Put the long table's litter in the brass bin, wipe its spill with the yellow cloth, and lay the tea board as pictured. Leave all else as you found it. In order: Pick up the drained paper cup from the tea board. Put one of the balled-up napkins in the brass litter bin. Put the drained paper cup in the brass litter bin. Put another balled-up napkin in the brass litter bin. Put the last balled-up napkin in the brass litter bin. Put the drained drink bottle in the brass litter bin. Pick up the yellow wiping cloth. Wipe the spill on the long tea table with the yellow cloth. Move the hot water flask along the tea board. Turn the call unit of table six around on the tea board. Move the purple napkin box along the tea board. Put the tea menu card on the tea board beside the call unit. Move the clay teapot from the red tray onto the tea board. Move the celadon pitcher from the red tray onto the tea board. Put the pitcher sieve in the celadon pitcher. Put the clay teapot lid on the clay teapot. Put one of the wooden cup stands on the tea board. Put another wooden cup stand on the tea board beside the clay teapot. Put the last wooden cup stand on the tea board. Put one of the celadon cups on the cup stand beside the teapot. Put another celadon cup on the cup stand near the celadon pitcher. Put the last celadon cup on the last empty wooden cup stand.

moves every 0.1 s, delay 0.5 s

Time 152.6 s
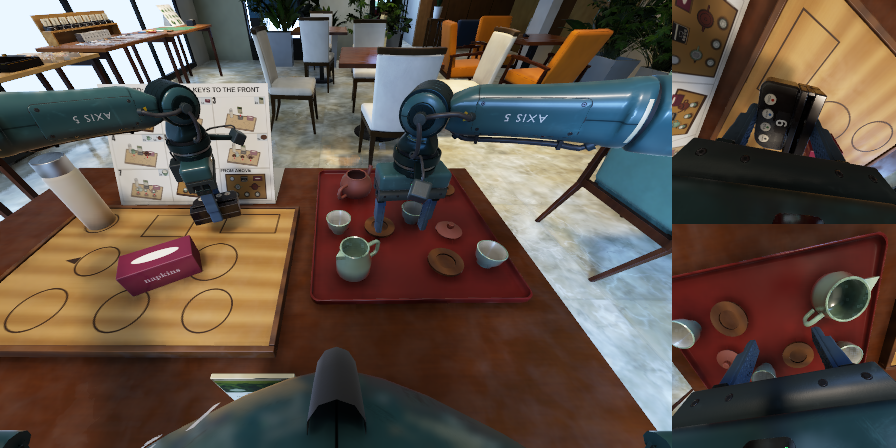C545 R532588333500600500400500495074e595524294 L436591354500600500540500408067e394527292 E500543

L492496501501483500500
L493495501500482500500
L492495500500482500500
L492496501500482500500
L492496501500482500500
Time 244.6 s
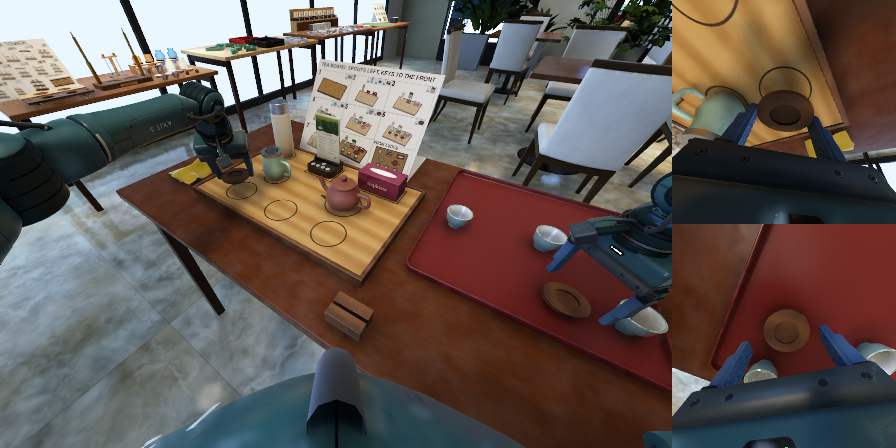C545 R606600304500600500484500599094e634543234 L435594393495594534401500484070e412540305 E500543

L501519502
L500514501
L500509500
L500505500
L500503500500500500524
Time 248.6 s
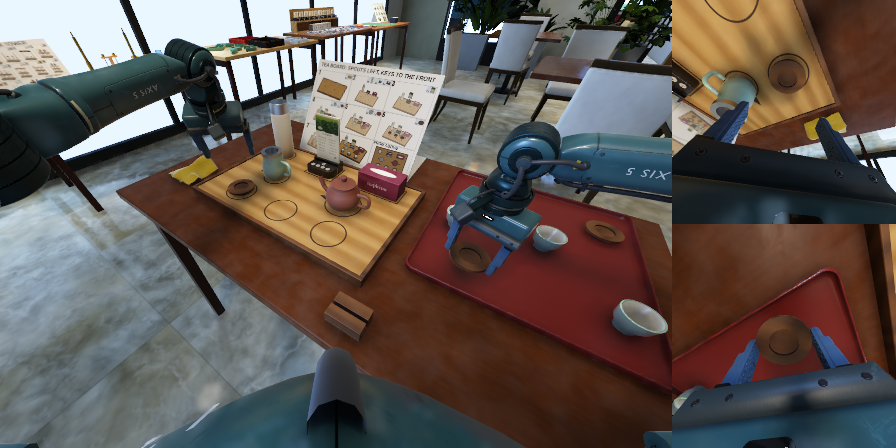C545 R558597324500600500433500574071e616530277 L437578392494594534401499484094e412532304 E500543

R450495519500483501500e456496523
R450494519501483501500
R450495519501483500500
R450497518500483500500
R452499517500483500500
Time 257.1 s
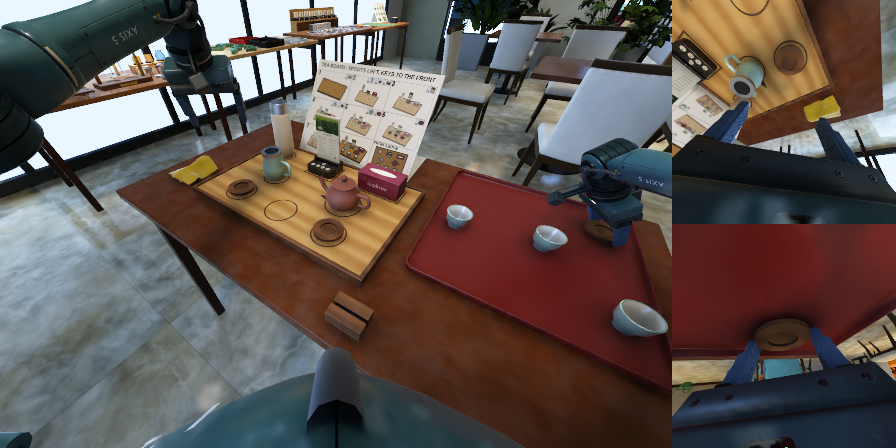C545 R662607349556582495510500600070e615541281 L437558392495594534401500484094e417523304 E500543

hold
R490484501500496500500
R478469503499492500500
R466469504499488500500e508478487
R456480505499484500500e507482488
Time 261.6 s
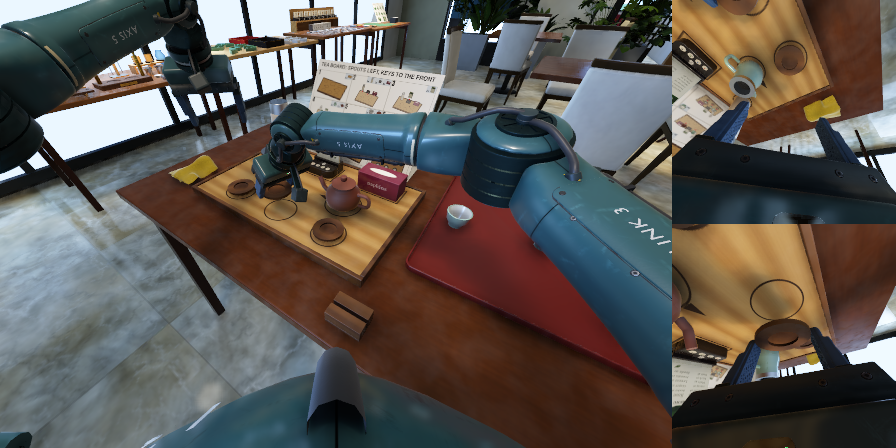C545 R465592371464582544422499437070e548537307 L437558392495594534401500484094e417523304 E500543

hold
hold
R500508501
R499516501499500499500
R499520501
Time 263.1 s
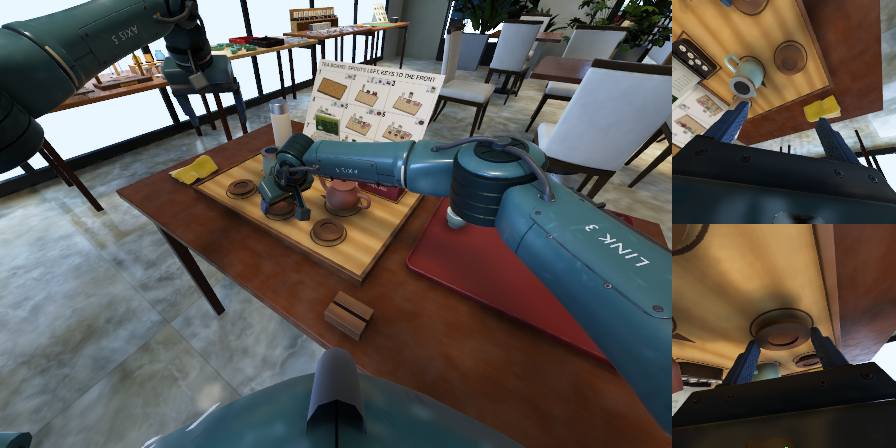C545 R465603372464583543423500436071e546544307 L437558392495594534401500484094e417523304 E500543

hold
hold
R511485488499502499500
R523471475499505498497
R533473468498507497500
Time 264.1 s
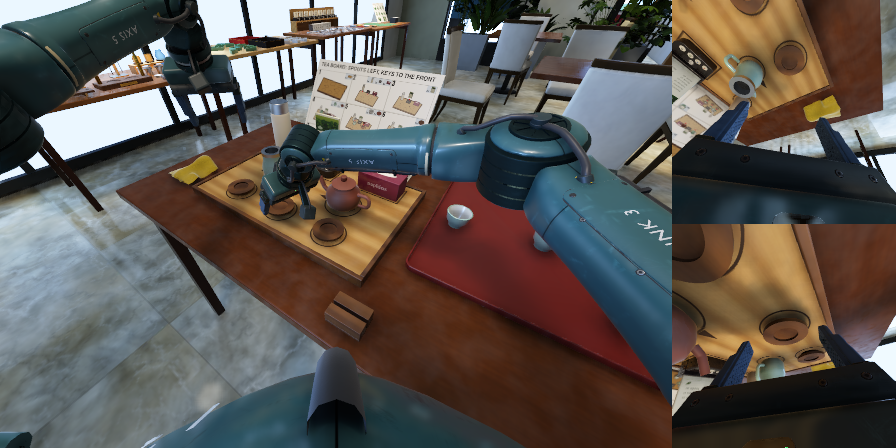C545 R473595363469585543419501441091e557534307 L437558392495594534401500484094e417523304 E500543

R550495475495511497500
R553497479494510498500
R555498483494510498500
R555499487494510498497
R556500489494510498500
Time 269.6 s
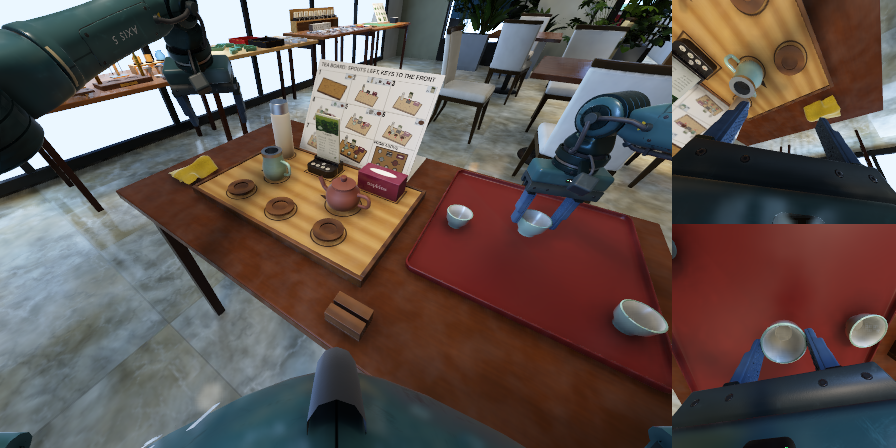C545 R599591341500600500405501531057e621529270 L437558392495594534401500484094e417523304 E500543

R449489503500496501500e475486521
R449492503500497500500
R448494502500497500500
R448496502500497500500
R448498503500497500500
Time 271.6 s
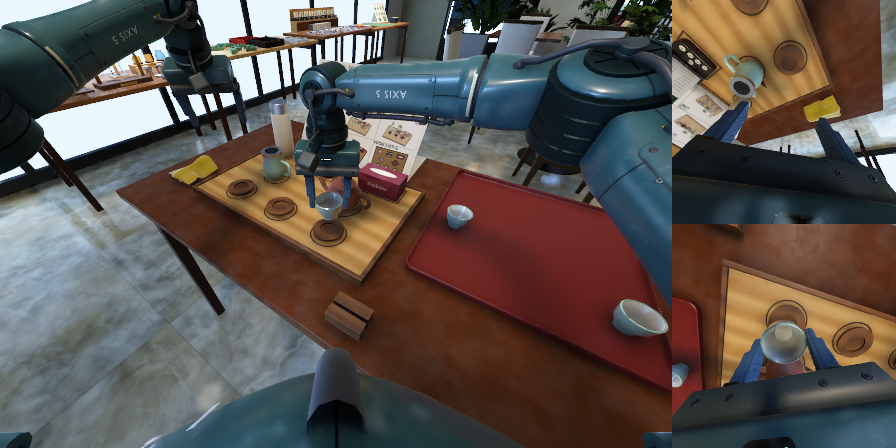C545 R497586348500600500401500510057e558523305 L437558392495594534401500484094e417523304 E500543

hold
R500500500
R500501500
R500508503
R500515505
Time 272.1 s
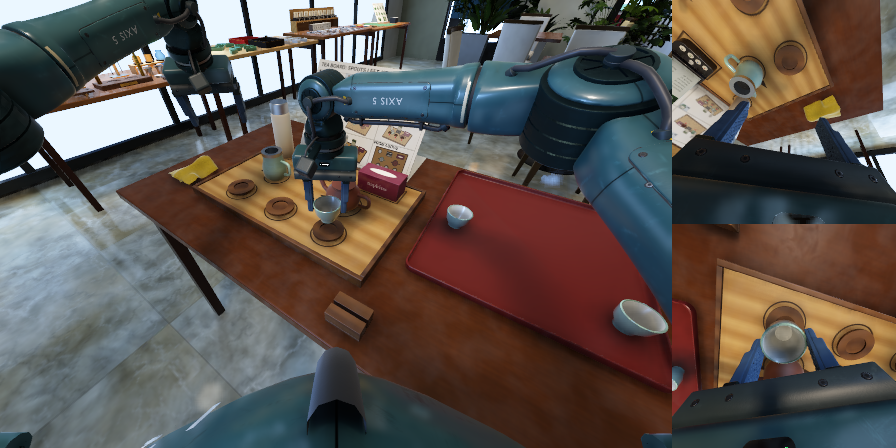C545 R497588348500600500401500510057e558523305 L437558392495594534401500484094e417523304 E500543

R499518504
R500518502
R500514501
R500509500
R500505500
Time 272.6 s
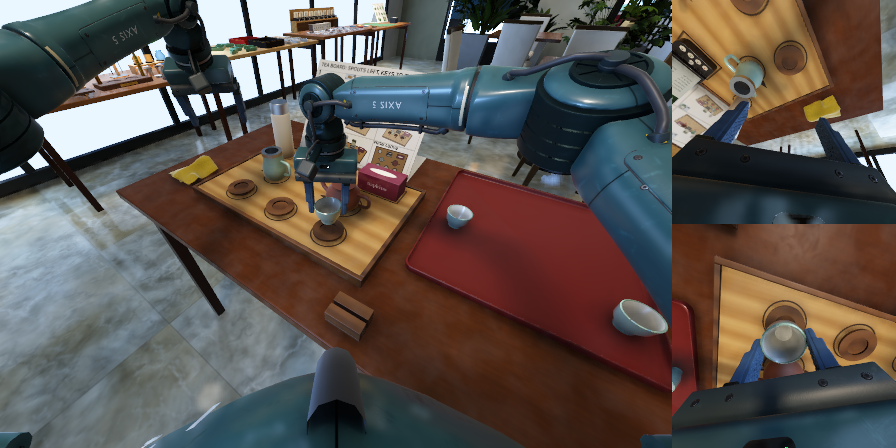C545 R497591349500600500401500510057e558526306 L437558392495594534401500484094e417523304 E500543

R500503500499500500523
hold
hold
hold
hold
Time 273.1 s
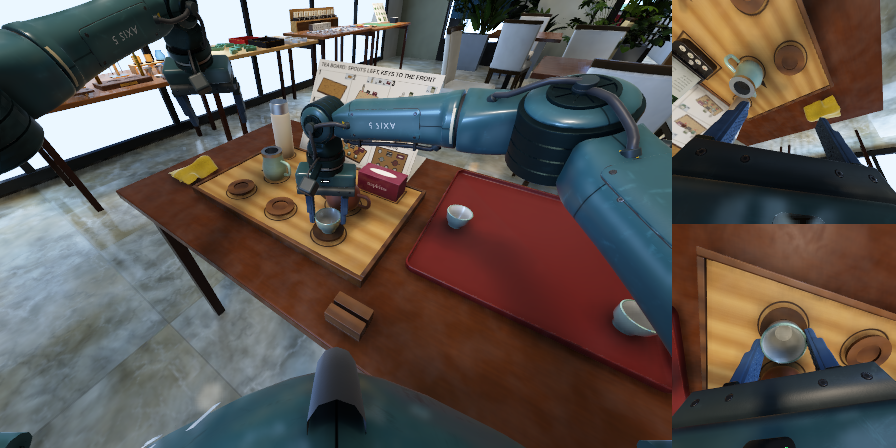C545 R497597349500600500401500510057e557529306 L437558392495594534401500484094e417523304 E500543

hold
hold
hold
R505484499502503500500 L516506492497494500496
R512470499503506500500 L532512484493488499492
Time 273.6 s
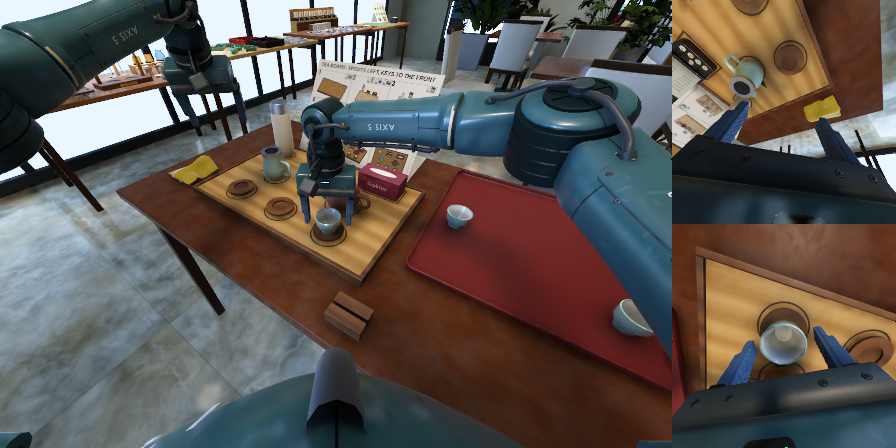C545 R497598349500600499401500510080e557529307 L437558392495594534401500484094e417523304 E500543

R523474498504511500500 L539514480492486498500e517498506
R531489496505514499500 L538515481492486497497
R535496496505516498500 L538515481492486497500
R536498496505516498500 L539515480492486496497
R536499495505516498500e528487489 L538514481493486496500
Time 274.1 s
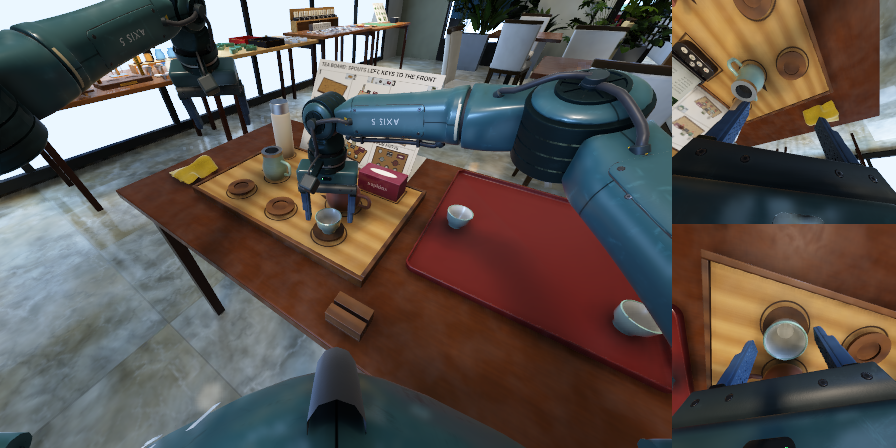C545 R499591349500600502401500515080e560525306 L443560389493595529403500475086e420524305 E500543

R536500495506516497500 L539514481493486496500
R536501495505516497500 L539514481493487495500
R536502495505515497500 L538514482494487495500
R536504496505515496500 L530511486495489496500
R537505495504516496500 L521507490497493497500
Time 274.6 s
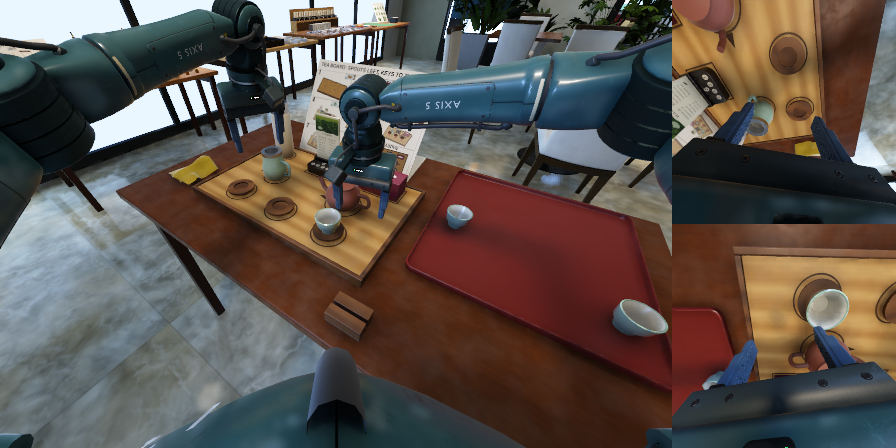C545 R517588347505599511409500542080e577518300 L464568378493599513413500450080e429525307 E500543

R536506495504516496500 L513505494498496497500
R536507495504516496500 L508503496499497498500
R536508495504516495500e514497491 L504501498
R534509494503515495500e511497492 L502500500
R527507496502512496500
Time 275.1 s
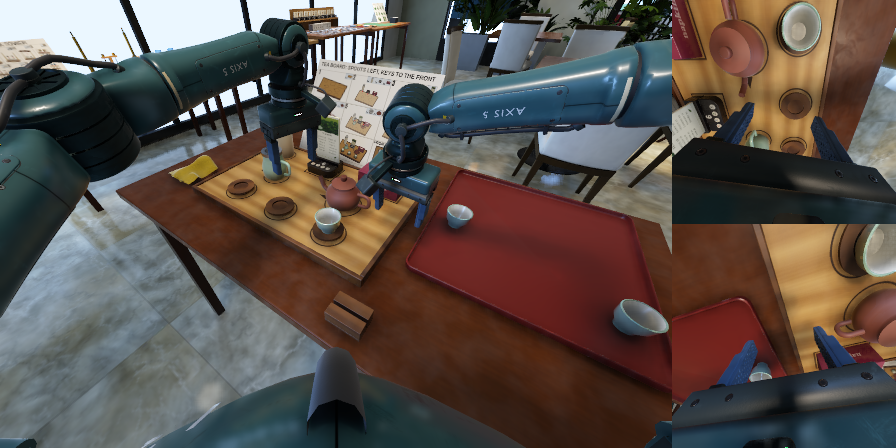C545 R537589343515597517426499567080e590514294 L481574369498600502426499433080e437528309 E500543

R518505497502508497500 L500501500499500500500
R511503498501505498500
R507502499500503499500
R504501500500502499500
hold
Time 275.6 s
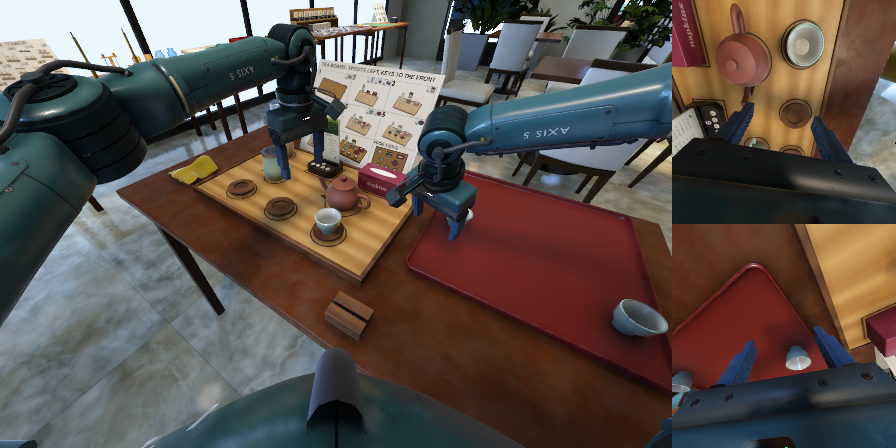C545 R555594340527595517447500585080e597514289 L484575368500600501428500431080e438529309 E500543

R500500500
hold
hold
B500500497
B502499487
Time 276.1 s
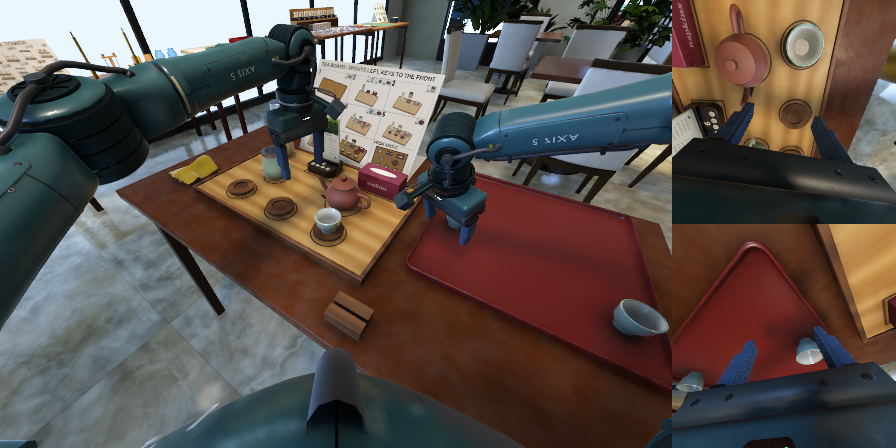C545 R559595340530594517452500588080e598514289 L484575368500600500428499431080e438529309 E500543

B503499473
R501501500 B504498460
B506498449
B507498440
B508497432
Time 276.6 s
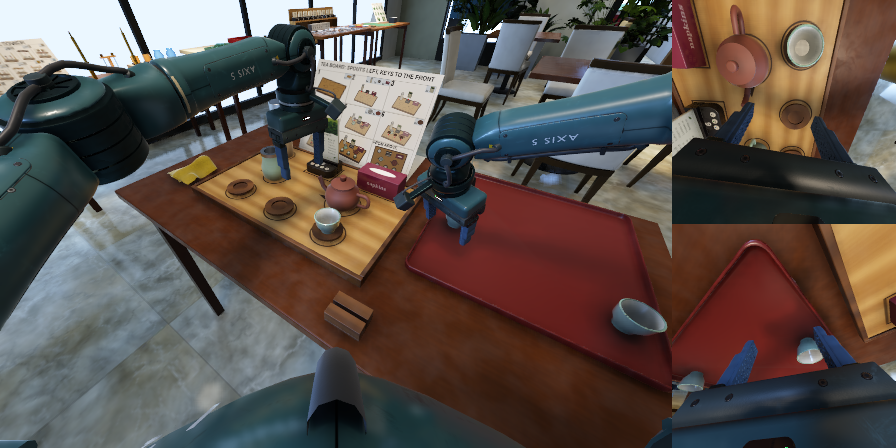C545 R559594340531594517452500588080e599514289 L484575368500600500428500431080e438529309 E500543

B508497427
B508497427
B508497427
B507497432
B507497439
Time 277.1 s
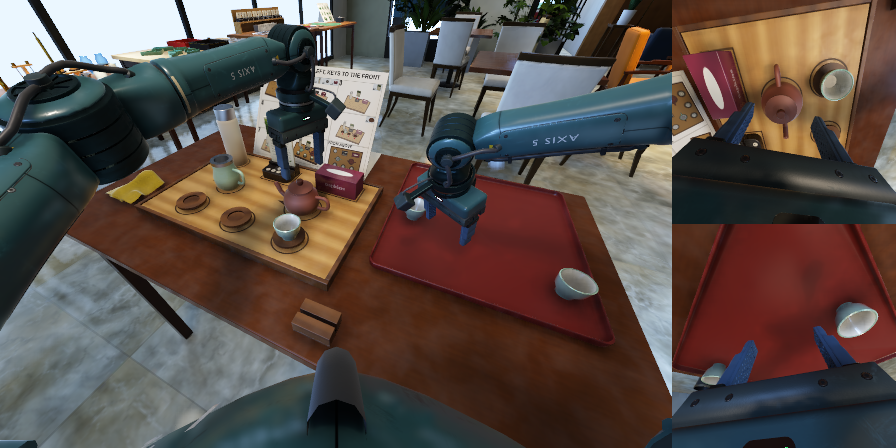C545 R559595340530594517452500588080e599514288 L484575368500600500428500431080e438529309 E500543

B506498447
B505498458
B503499471
B501499485
hold
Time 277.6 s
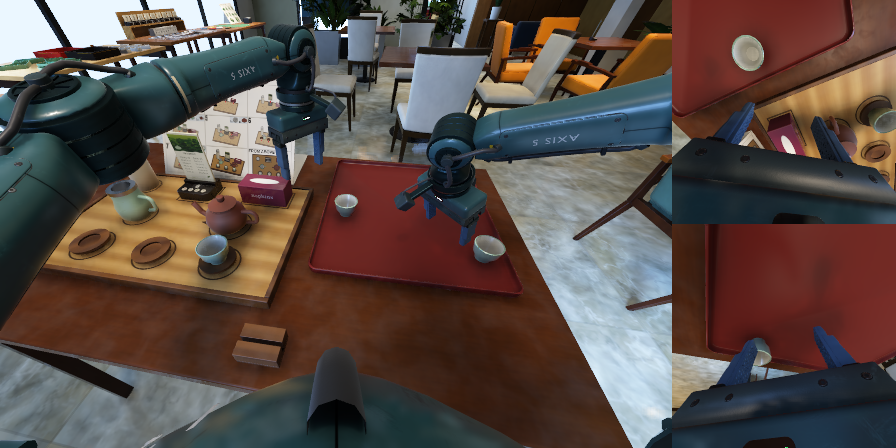C545 R559595340530594517452500588080e598514289 L484575368499600500428499431080e438529309 E500543

hold
hold
hold
hold
L502512501
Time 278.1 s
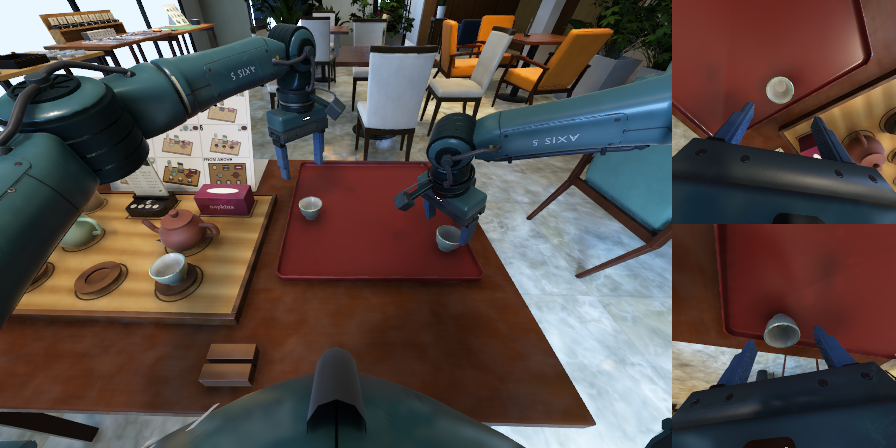C545 R559595340530594517452500588080e598514289 L484575368499600500428499431080e438529309 E500543

L504523502500501500500
L506528502
L506527502
L504525501500501500500
L502521501
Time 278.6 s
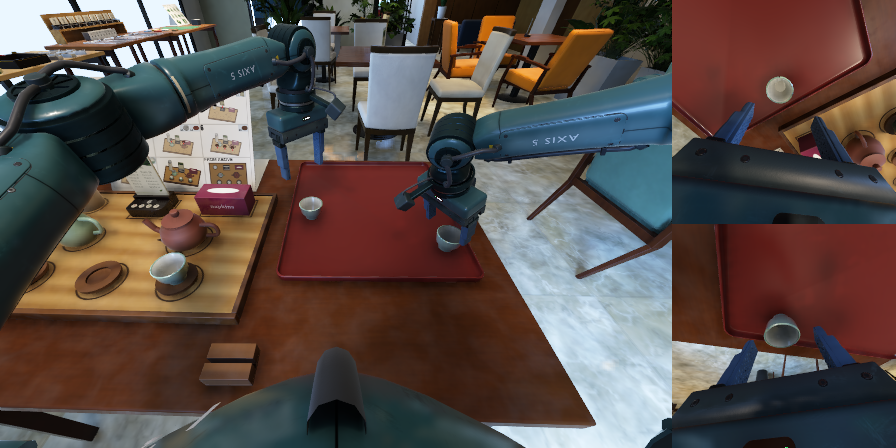C545 R559595340530594517452500588080e598514289 L484577368500600500428500431080e438530310 E500543

L501515500
L500510500
L499505500
L500502500
hold
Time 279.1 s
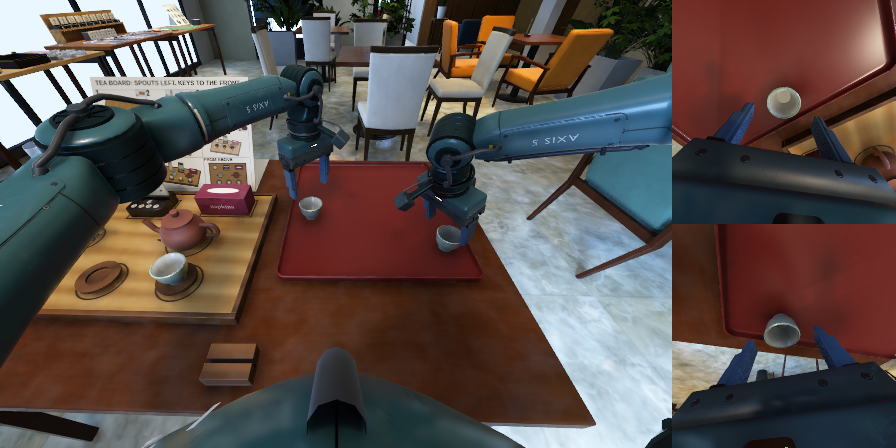C545 R559595340530594517452500588080e598514289 L486591369499600500426499432080e440537310 E500543

hold
hold
L499513501500500499500
L499525501
L499523500
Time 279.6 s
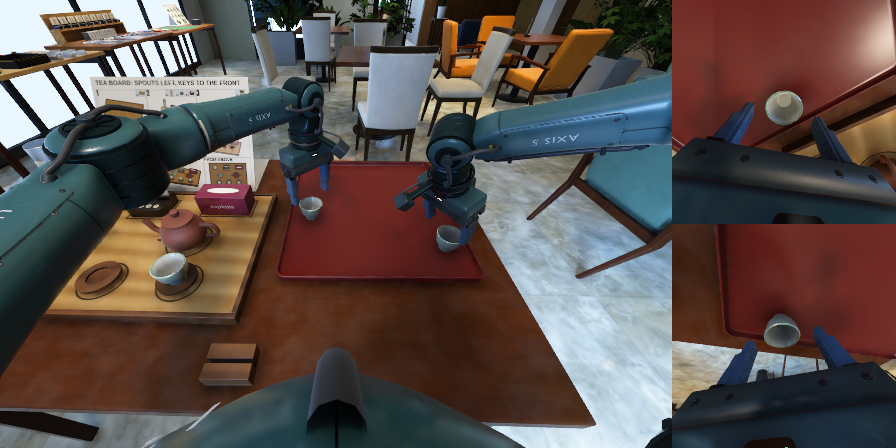C545 R559595340530594517452500588080e598514289 L487594369499600500426499432080e440538310 E500543

L500514500
L500508500
L500505500
hold
hold
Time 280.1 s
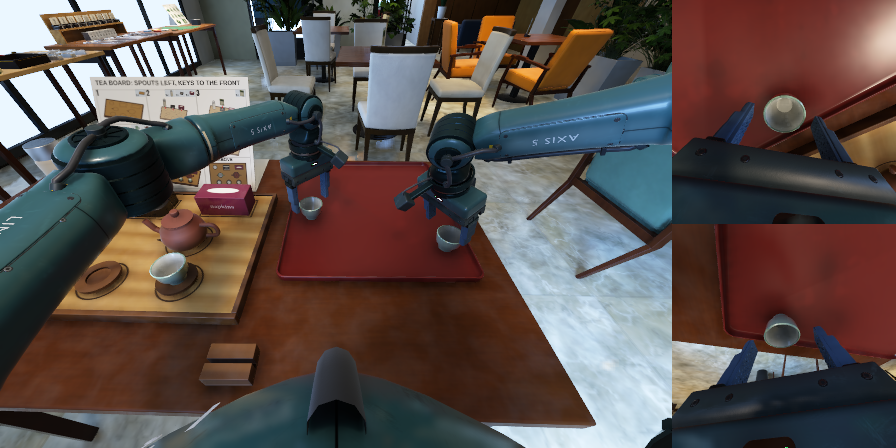C545 R559595340530594517452500588080e598514288 L486601369500600499426500432080e439542311 E500543

L500500500501500500470
hold
L500500500500500500500
hold
hold
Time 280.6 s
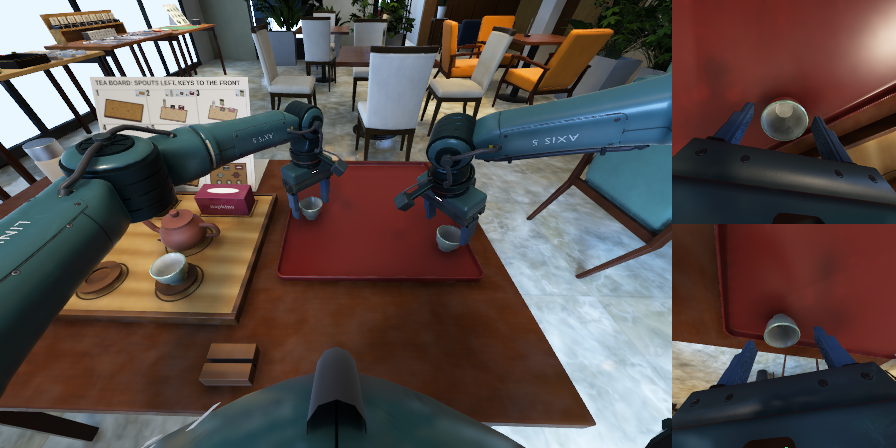C545 R559595340530594517452500588080e598514289 L486604369500600500426500432080e439543311 E500543

hold
hold
hold
R508512502 L492482496500500500490
R515522504e512521501 L481466492
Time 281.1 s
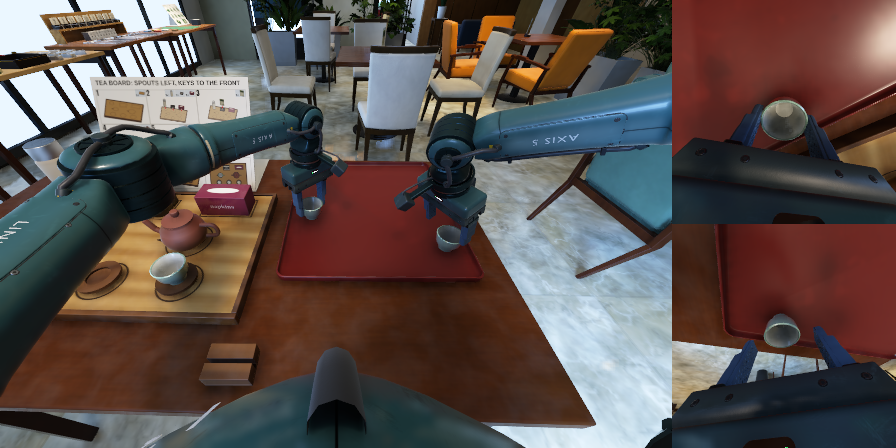C545 R559595340530594517452500588080e598514289 L486604369500600500426500432056e439543311 E500543

R512520503e511521501 L468465489
R506513502 L459473485
R502507502500500500500 L453476483499500500500
R501504501500500500470 L453477482
L454477482
R500501500 L454477483
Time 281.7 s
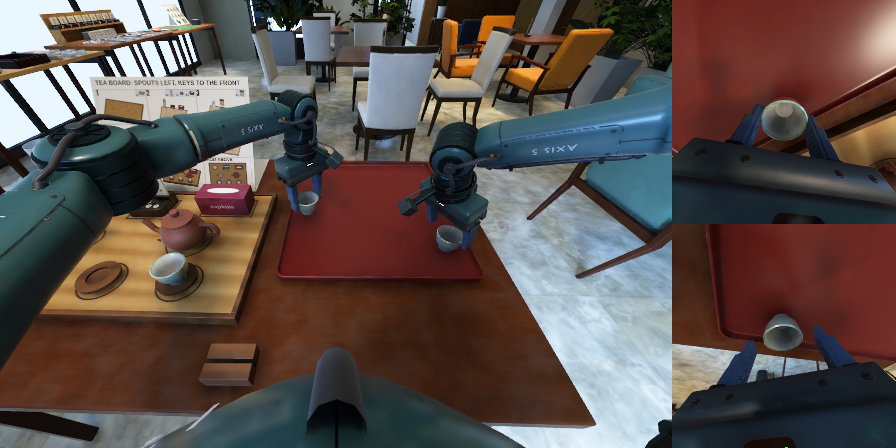C545 R563601340530594517452500588080e602520289 L481595367500600501426501432056e429537309 E500543

R500500500 L454477483
L454478482
L454478483
L454480483
L453483482e473495473
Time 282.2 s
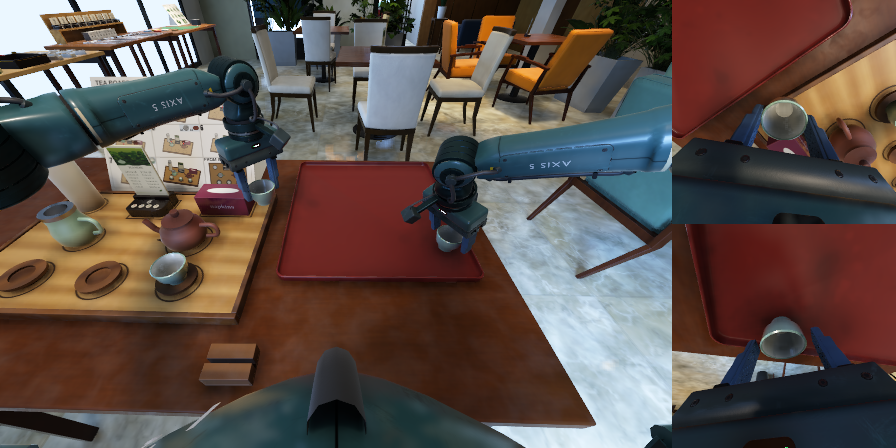C545 R564604341530594517452500588064e602522289 L456582358500600501426501432056e405532300 E500543

R500500500500500500490 L452488481e474497471
L451494481
L450500482
L450505482
L451509481
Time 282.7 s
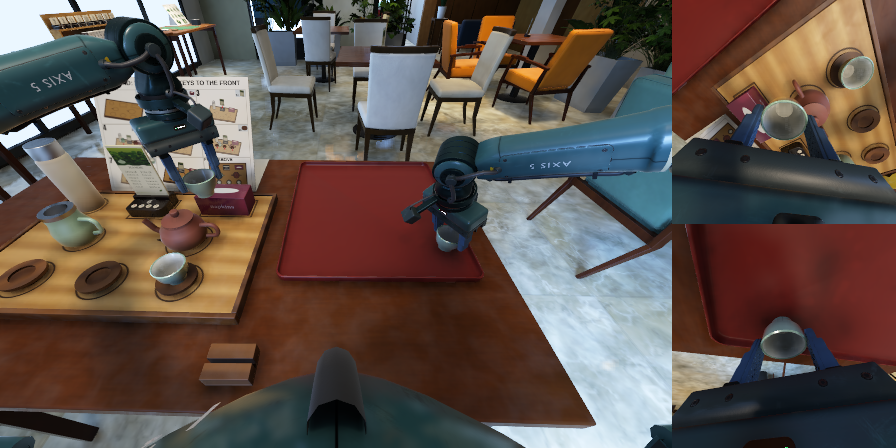C545 R564604341530594517452500588056e602522289 L431570349501600500426501433056e387529287 E500543

L452514481
L453516482
L453517482
L453516483
L452516482
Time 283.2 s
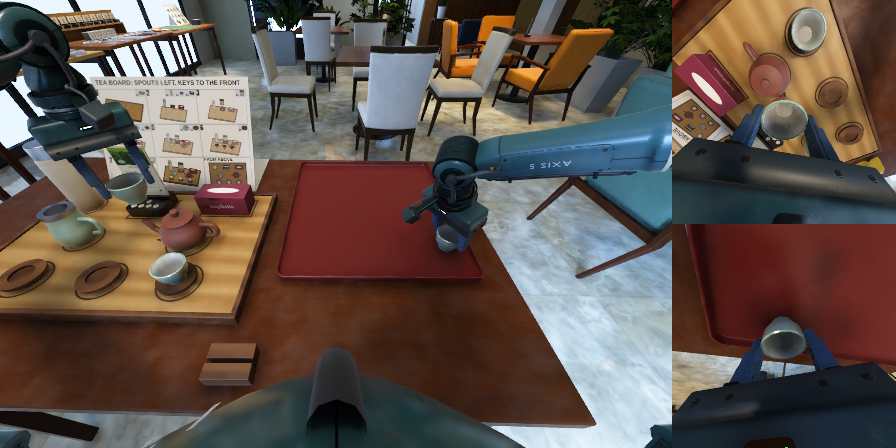C545 R564604341530594517452500588056e602522289 L403569339501600500426501432056e374533270 E500543

L452516482500500501500
L453517482
L455516483
L465512487
L477508491
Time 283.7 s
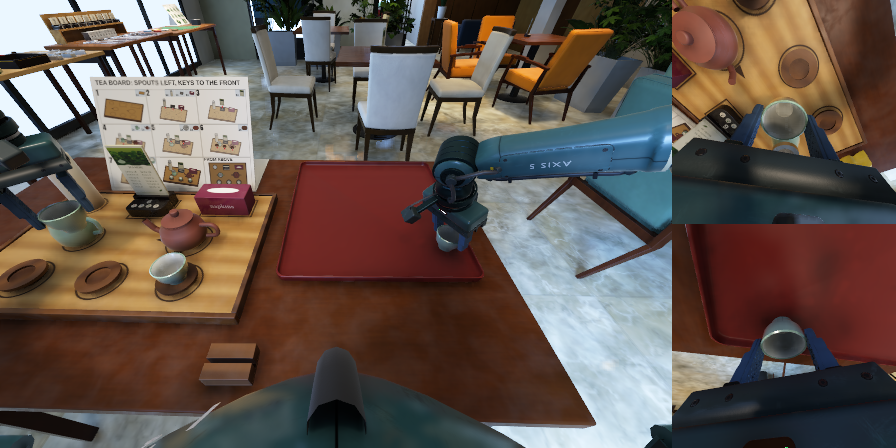C545 R564604341530594517452500588056e602522289 L377578330501600500426501433056e368538256 E500543

L486505495
L491503497
L495501498
hold
L500500500
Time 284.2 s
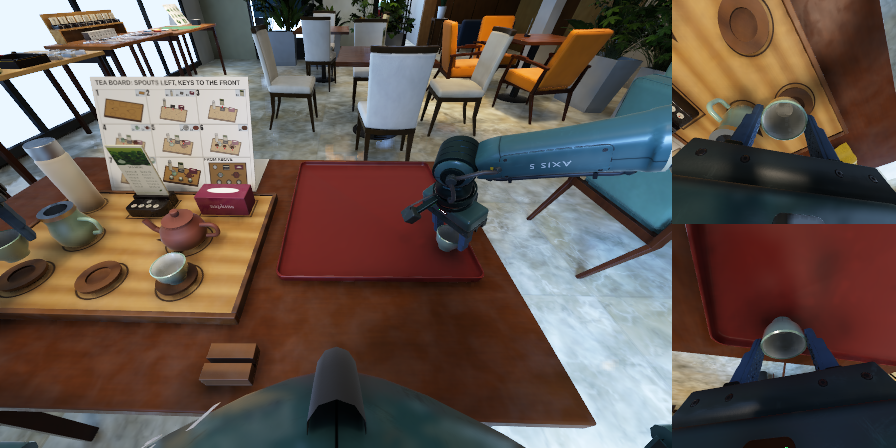C545 R564604341530594517452500588056e602522289 L355586322500600500426500433056e366541248 E500543

hold
hold
R493483504500495500500 L500507500
R485469509500490500500 L500515500
R476470514500486500500 L499519500
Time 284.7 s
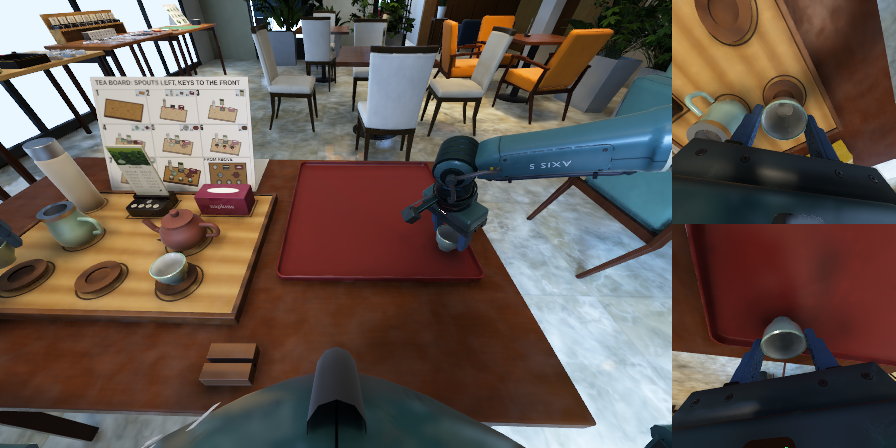C545 R564604341530594517452500588056e602522289 L351587321500600500426500433056e365541247 E500543

R470481517500483500500 L499518500
R467485519500482500500 L500513501
R466486520500481500500 L500508500
R466486520500481501500 L500505500
R466486519500482501500e479496509 L500503500500500500523
R466485519500482500500e477496509
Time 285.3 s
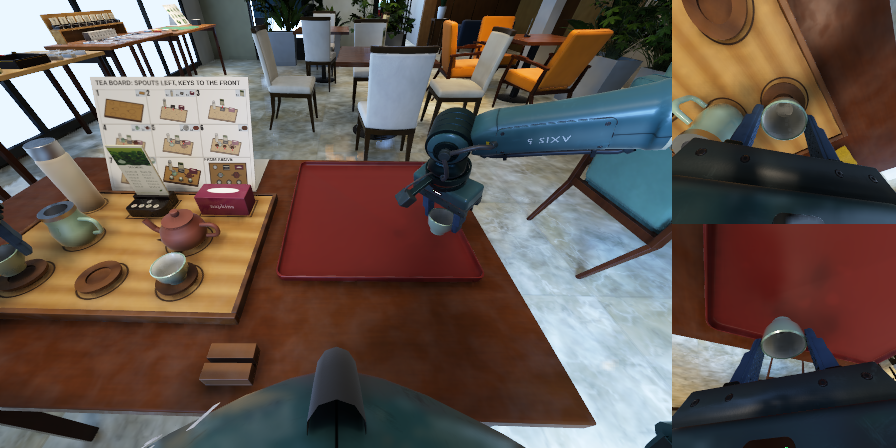C545 R555592347526594522436500576056e597517291 L351594321500600500426500432056e365542247 E500543

R466485519500481500500e478498508
R467486518500481501500
R466485519501481501500 L501500500
R466485519500482500500
R466486518500482500500
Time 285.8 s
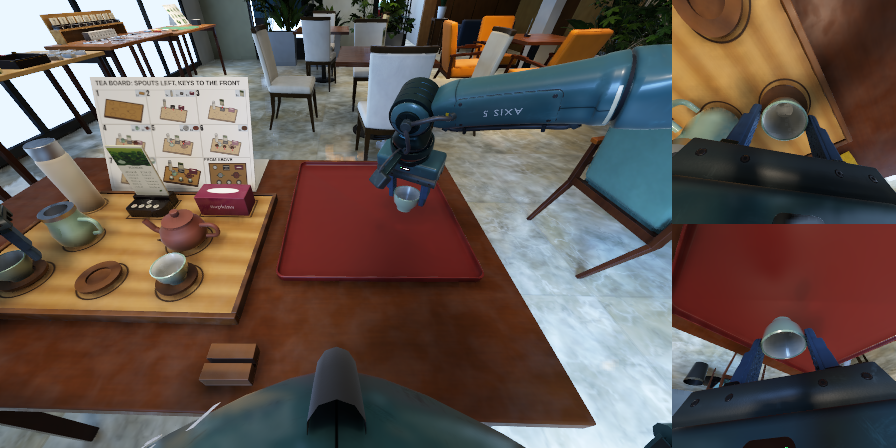C545 R536585358517594530413500549056e585516297 L351597321500600500426500432070e365542247 E500543

R466486518500481500500
R466486518501481500500
R466486518501481501500
R468486518500482501500
R475489514500486500500
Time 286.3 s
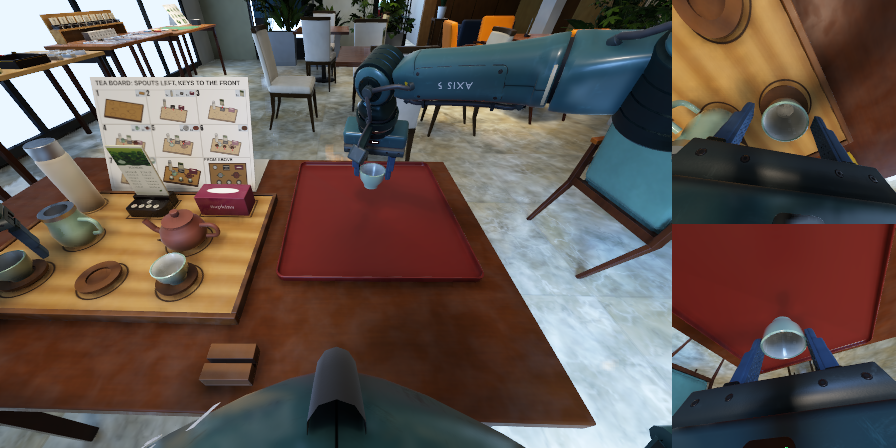C545 R518577369506594533401500517056e572517302 L351597321500600500426500433079e365542247 E500543

R483493508501491500500
R490495505501495500500
R494497504500497500500
R497499502500498500500
R499499501
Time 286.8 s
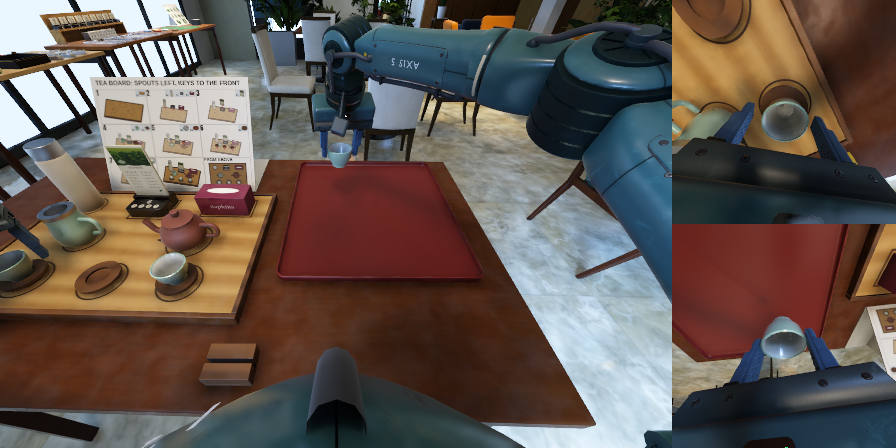C545 R501570378494594533401500484056e555521304 L351597321500600500426500432079e365542247 E500543

hold
hold
hold
L500492500
L500484500
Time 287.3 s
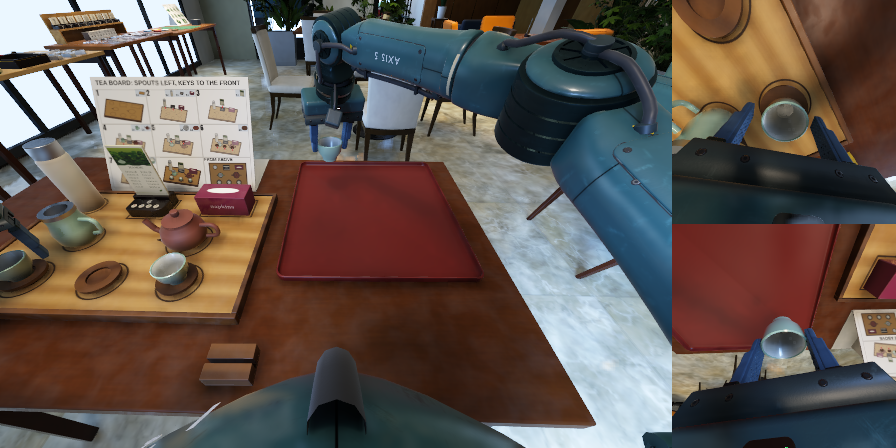C545 R498568380492594533402500478056e551522305 L351597321500600500426500432079e365542247 E500543

L500483500
L500486500
L499491500
L500495500
L500497500
hold
